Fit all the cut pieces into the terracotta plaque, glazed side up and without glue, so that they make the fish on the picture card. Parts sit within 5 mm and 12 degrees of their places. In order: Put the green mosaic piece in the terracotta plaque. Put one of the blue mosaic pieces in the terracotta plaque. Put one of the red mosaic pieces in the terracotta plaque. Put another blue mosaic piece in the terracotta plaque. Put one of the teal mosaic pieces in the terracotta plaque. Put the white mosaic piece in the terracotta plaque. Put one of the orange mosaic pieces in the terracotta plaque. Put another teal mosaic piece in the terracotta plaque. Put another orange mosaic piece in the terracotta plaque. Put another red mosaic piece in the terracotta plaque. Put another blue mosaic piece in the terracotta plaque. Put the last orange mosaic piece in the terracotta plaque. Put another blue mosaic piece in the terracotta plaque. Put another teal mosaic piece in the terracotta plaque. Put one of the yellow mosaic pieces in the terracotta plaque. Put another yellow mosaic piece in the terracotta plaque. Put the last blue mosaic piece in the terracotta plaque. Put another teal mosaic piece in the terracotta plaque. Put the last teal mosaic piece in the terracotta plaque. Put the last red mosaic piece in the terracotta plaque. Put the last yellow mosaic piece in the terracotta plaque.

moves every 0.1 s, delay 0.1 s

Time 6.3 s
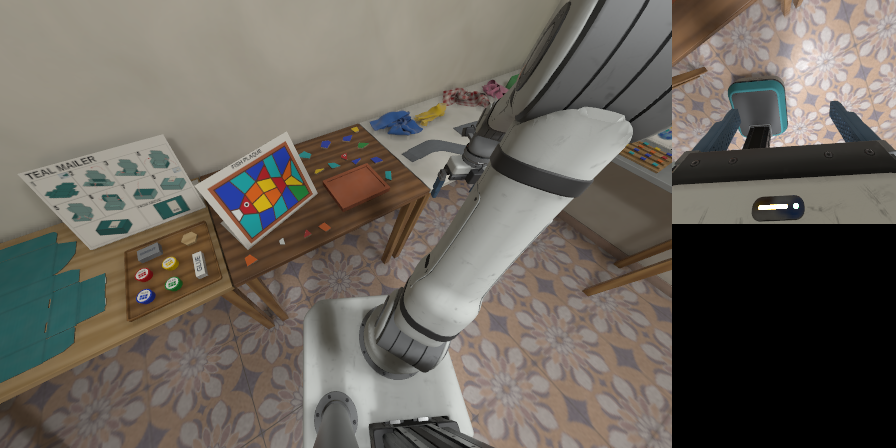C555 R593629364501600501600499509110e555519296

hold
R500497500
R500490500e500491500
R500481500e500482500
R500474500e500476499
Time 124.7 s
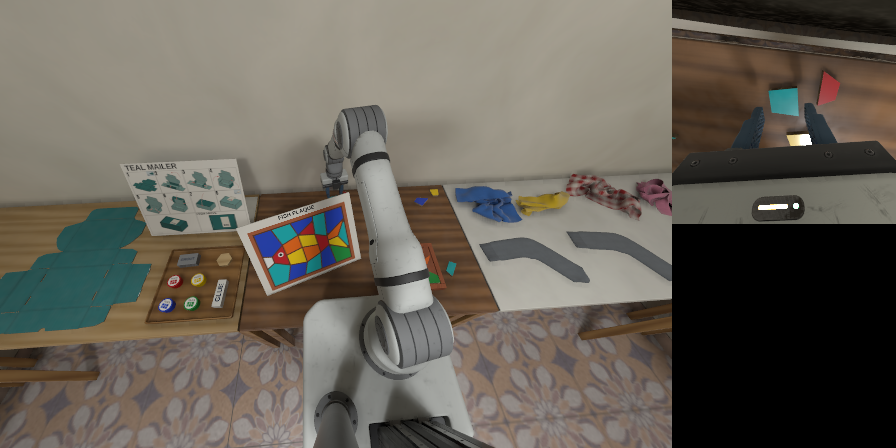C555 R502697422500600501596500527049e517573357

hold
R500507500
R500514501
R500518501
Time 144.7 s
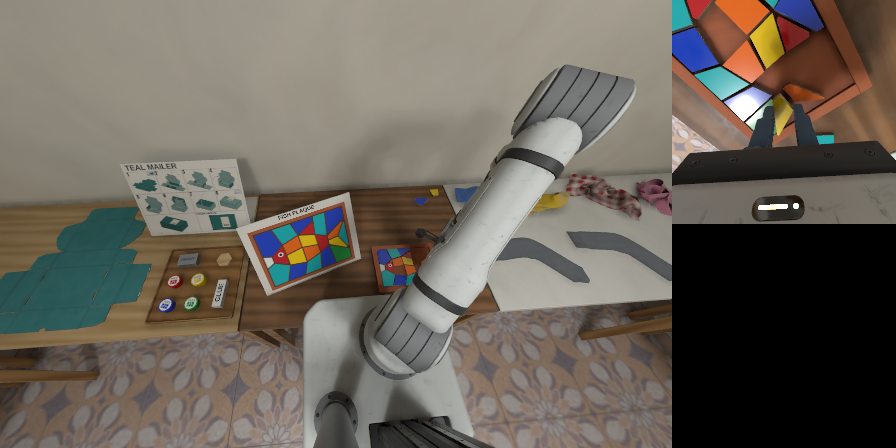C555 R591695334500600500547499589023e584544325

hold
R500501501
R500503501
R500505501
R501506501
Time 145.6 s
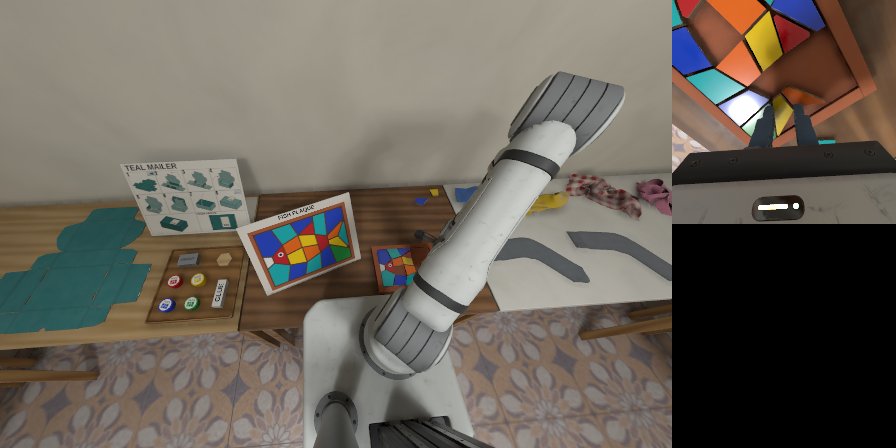C555 R591699335500600500546500589023e585547327

hold
R500500500
hold
hold
hold
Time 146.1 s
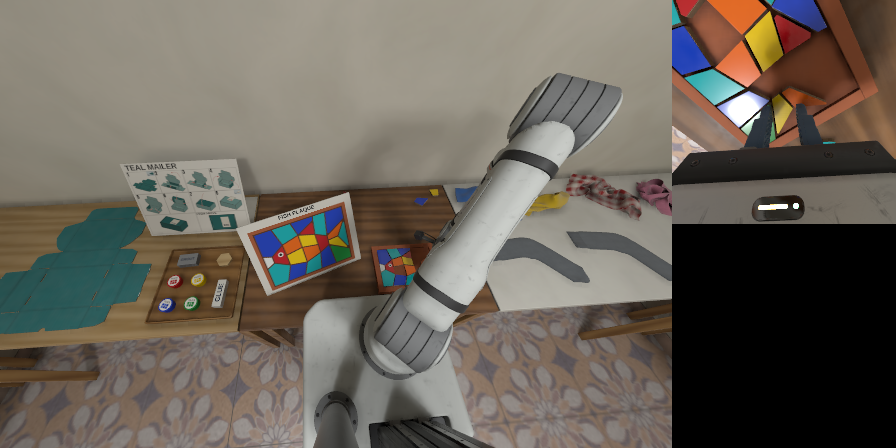C555 R591699335500600500546499589029e585548327

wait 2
R500494501500501500500
R500488504500502500524
R502485513500508500500
R503487524500514500500
R506492540500523500500
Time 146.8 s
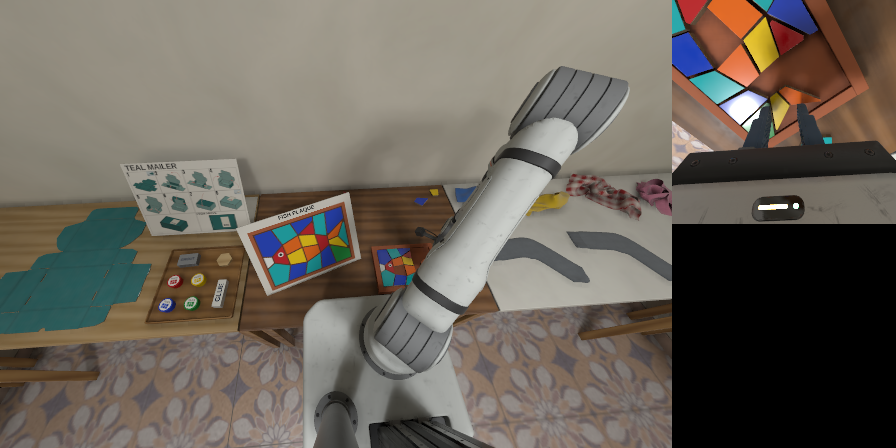C555 R592695338500600501552499585040e582544326

R507497552500531500500
R509500561500537500500
R509501566500539500500
R509500567500541500500
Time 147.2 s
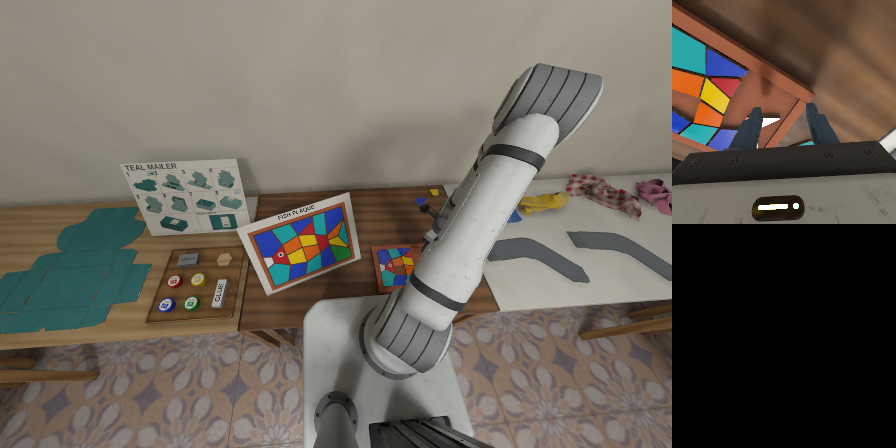C555 R595693359500600500584500555053e577548333

R509500568500541500500
R510500568501541500500
R510500568501541500500
R510500568501541500500
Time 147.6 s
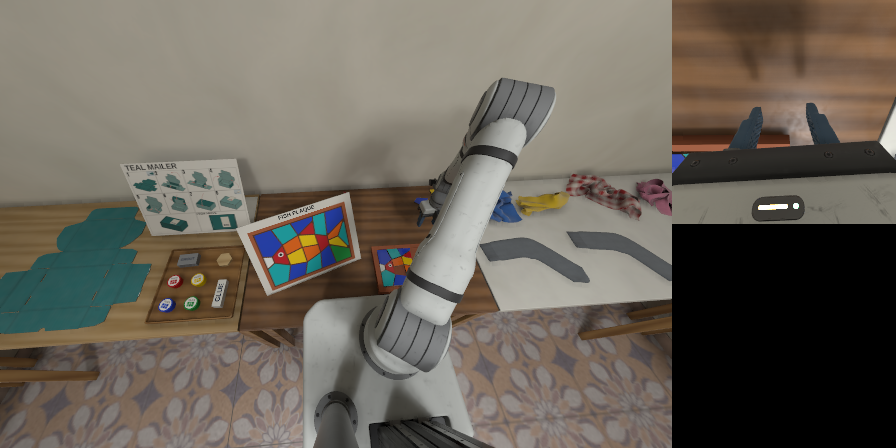C555 R598693384500600500600500508053e576555340

R509501566500540500500
R508505557500535500500
R506510546501529499500
R504510531501520499500
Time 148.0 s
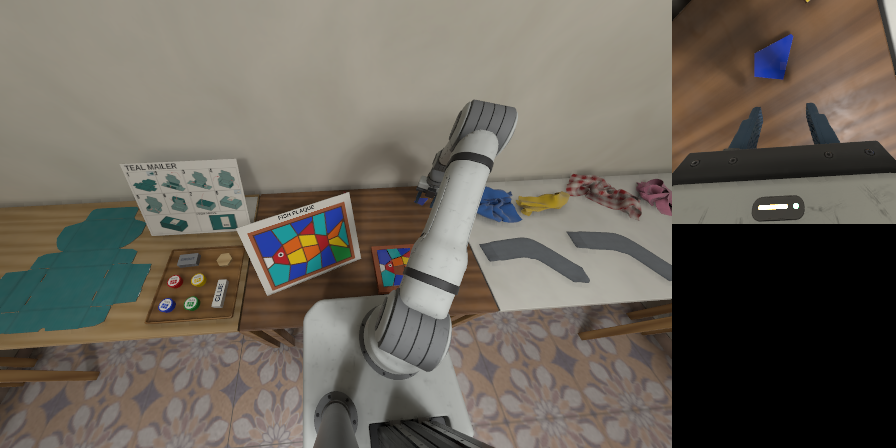C555 R601694409500600500589500455053e575569350

R503507519501512500500
R502503509501505500500
hold
hold
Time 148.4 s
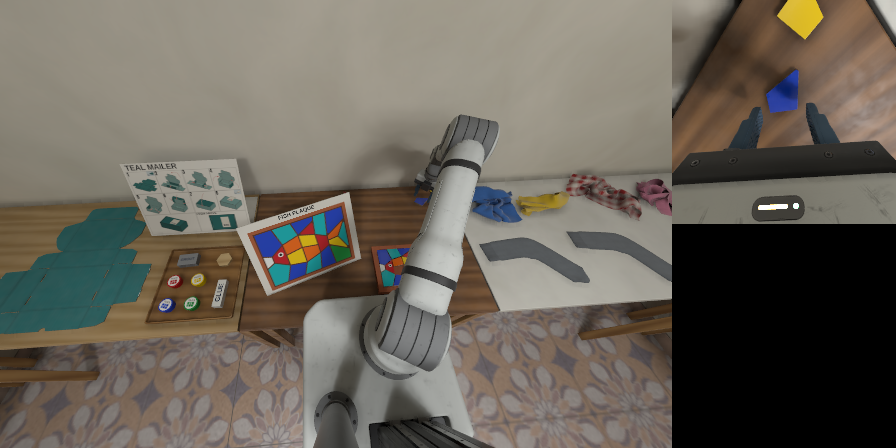C555 R603697419500600500578500438053e575577354

hold
hold
R500507500
R500514501
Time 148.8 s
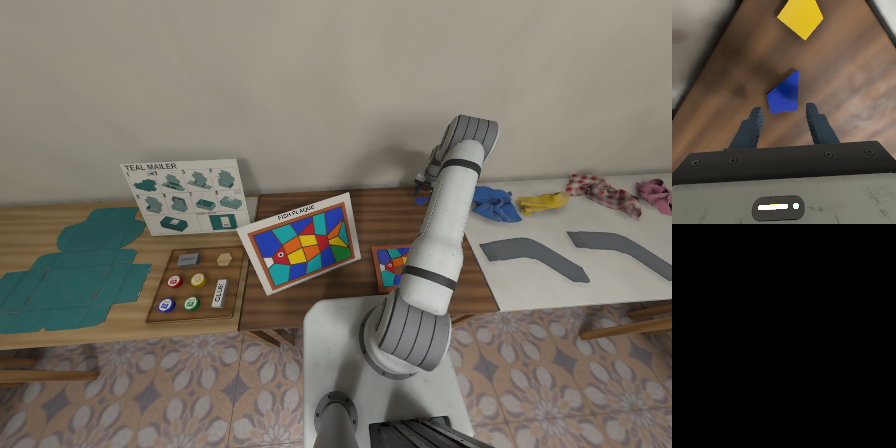C555 R603697419500600501578500438053e575577354

R500519501
R500516501
R499510500
R499505500500500500486
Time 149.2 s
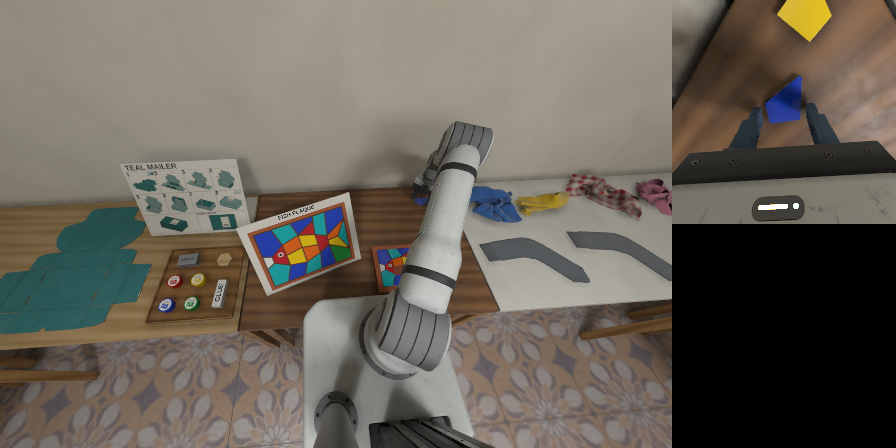C555 R602704419500600501579500438053e576582356

R500502500
R500501499
hold
hold
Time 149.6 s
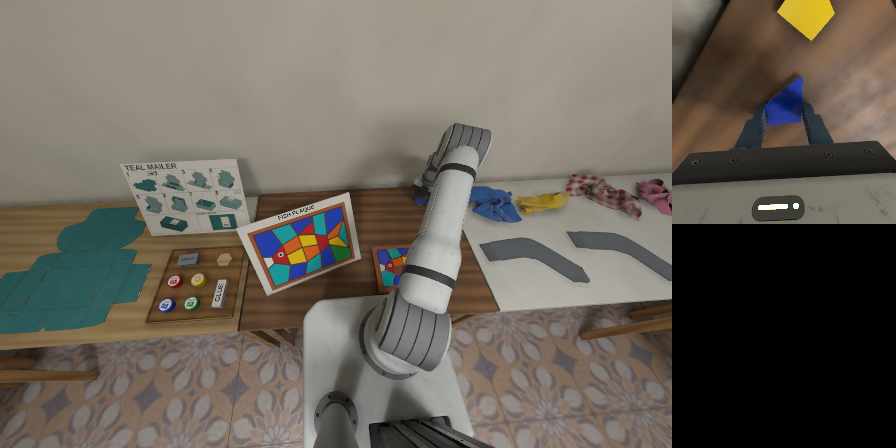C555 R602705419500600501579500438042e576583356

hold
hold
R500499499500500500496
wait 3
R500491500
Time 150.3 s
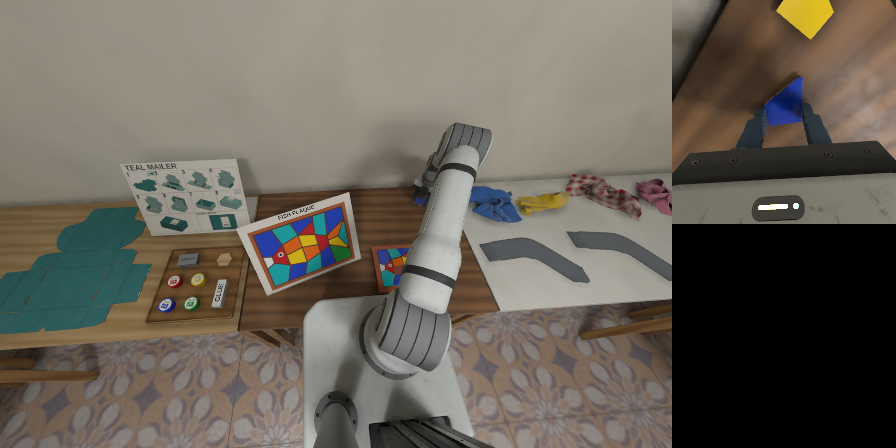C555 R602705419500600501579500438042e576583356

R500483500
R499475498500502500500
R499475494500505500500
R498477487500514500500
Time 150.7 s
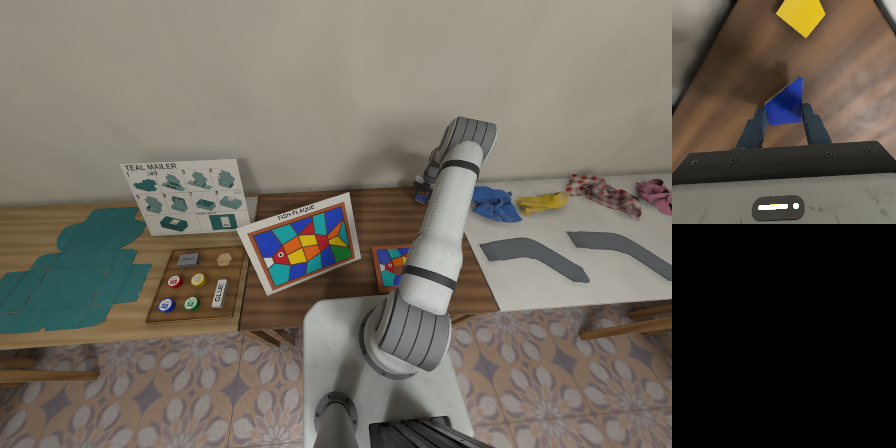C555 R602698419500600501577500437042e575578354

R496483478500524500500
R494490468500534500500
R494496460500541500500
R493500456500545500500
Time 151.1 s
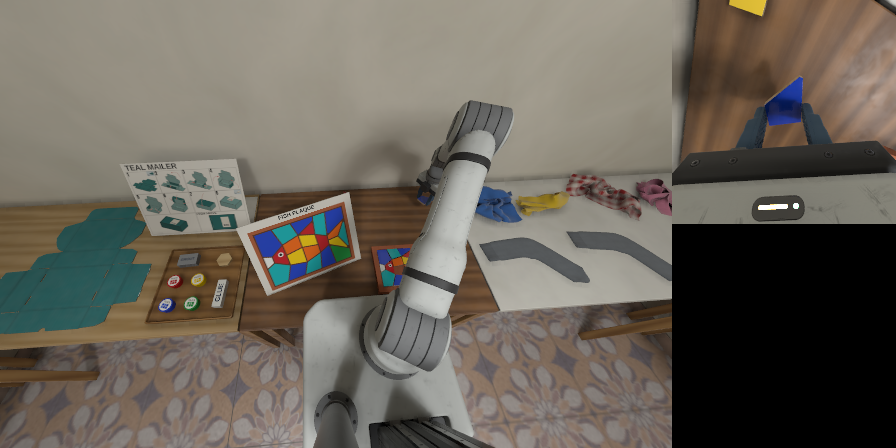C555 R600692409501600501549501413042e574568350

R493500455500547501500
R492500456500547501500
R493500456499546500500
R493500456499546500500
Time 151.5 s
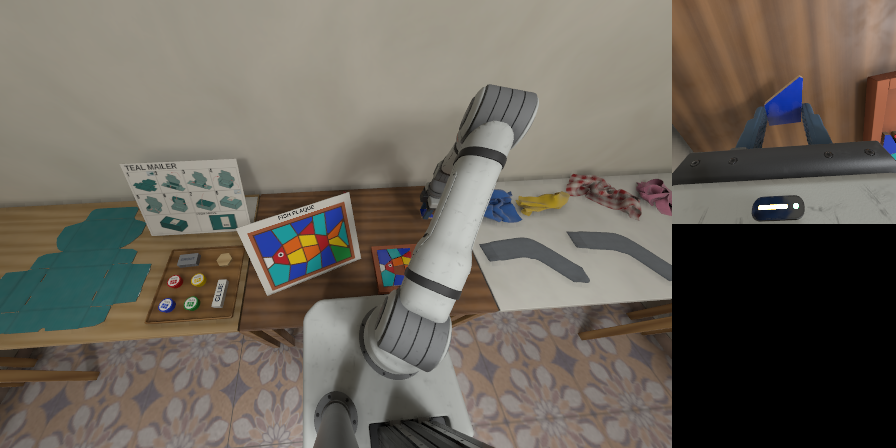C555 R597692389500600501479501402042e574556342

R493499456500546500500
R492499456500547500500
R492500456500547500500
R493500456500546501500
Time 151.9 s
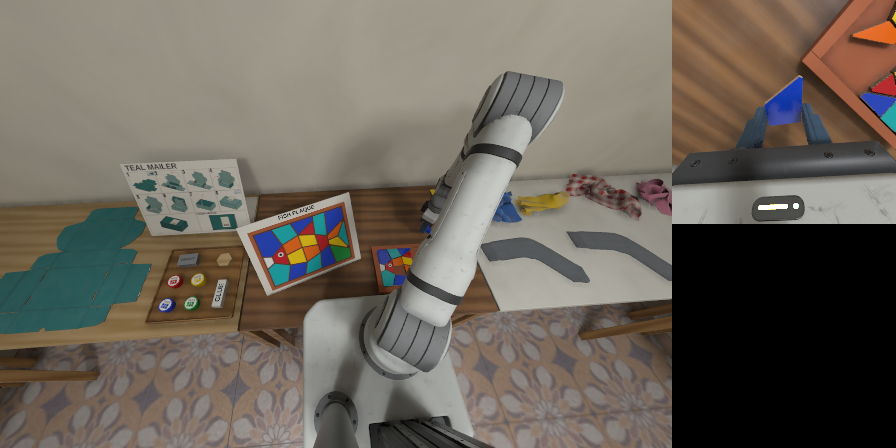C555 R595692373501600501429501430042e575550337

R493501457500545501500
R494504462499539500500
R495507470499532500500
R496508480499522500500
